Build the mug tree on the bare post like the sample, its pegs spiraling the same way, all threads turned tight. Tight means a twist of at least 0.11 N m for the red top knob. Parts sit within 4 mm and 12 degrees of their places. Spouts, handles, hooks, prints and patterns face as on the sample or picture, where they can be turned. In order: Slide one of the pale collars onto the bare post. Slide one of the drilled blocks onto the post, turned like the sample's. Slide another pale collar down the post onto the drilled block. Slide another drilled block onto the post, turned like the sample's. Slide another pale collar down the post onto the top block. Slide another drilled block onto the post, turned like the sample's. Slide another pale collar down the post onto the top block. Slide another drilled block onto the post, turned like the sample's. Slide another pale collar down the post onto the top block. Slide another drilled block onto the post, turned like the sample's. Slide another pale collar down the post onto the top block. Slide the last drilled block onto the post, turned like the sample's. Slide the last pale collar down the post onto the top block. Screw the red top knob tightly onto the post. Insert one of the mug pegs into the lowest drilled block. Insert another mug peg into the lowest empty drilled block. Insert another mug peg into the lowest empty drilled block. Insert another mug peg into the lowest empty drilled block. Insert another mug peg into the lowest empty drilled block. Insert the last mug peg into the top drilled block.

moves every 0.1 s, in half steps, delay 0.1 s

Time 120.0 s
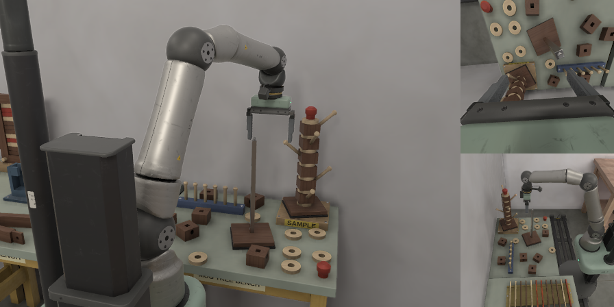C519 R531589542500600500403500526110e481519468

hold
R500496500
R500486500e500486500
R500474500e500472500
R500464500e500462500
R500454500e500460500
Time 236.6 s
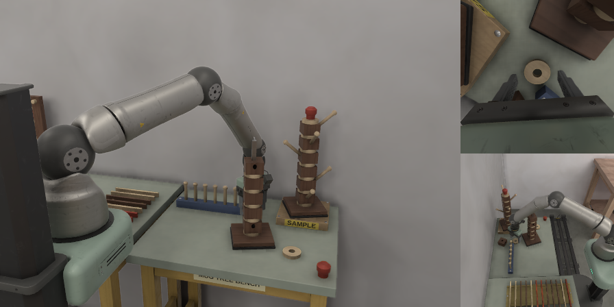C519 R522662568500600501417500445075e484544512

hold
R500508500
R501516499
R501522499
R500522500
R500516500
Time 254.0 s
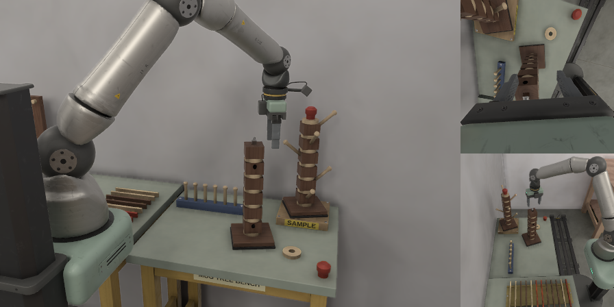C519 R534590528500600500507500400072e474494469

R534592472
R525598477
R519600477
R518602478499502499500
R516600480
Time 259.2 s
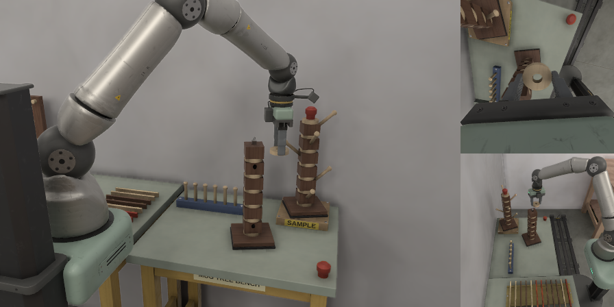C519 R535589524500600500506500400052e476495467

R435446546
R439468542
R452488531
R472508518
R489520509
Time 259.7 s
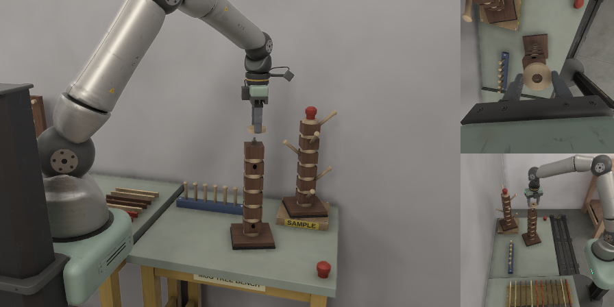C519 R520579534500600500506500400052e466488469

R497516503
R500506500
hold
hold
hold
R500508500
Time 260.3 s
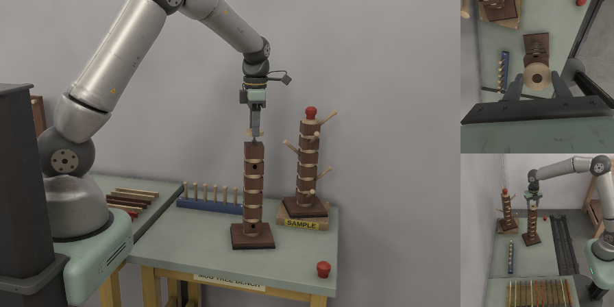C519 R519581535500600500506500400052e466489470

R500518500
R500522500
R500520500
R500518500
R500516500
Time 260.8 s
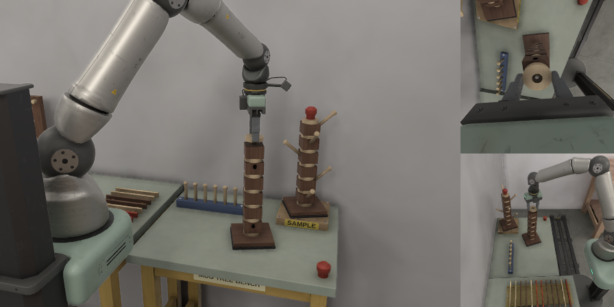C519 R519586535500600500506500400052e468490471

R500512500
R500510500501500499520
hold
R500502500
hold
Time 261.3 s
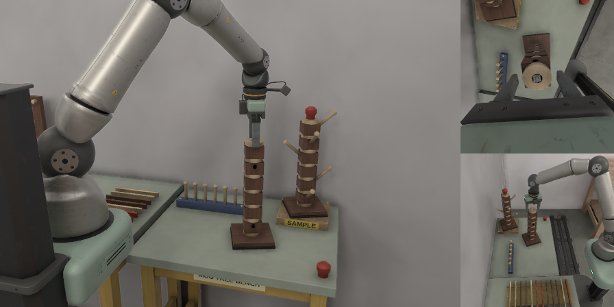C519 R519589535501600500506500400072e468490471

hold
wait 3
R500488500
R501474499
R510462493
R518462484
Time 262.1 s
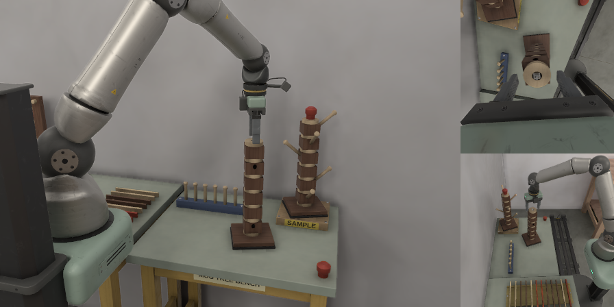C519 R520585535501600500506500400072e467490470

R537482469
R554508454500500503485
R566530444
R567542440
R562556443
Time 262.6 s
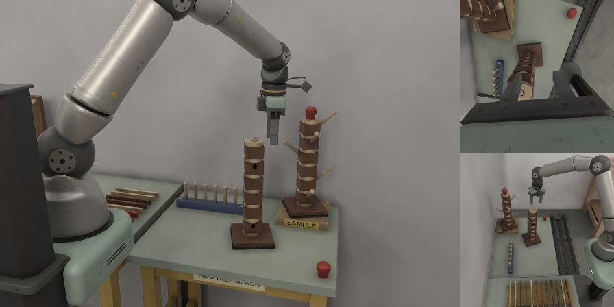C519 R533586523499600500506500400057e471491466

R556568446
R549576450
R544580453
R540584455
R537586458
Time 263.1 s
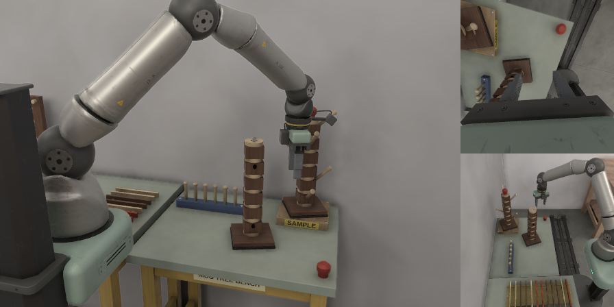C519 R547606509499600500506500400057e483500462

R535586459
R534588461
R534588461
R535588459
R535588459
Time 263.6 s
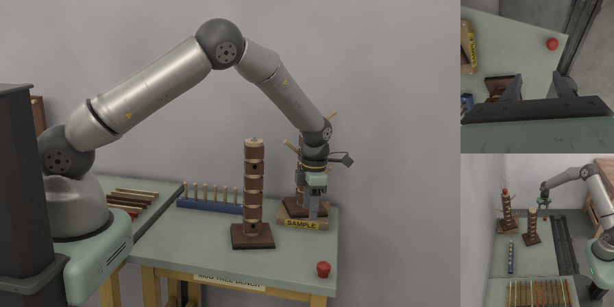C519 R557630497499600500506500400057e496514460

R535586459
R531580464
R524572471
R516552480
R507532490
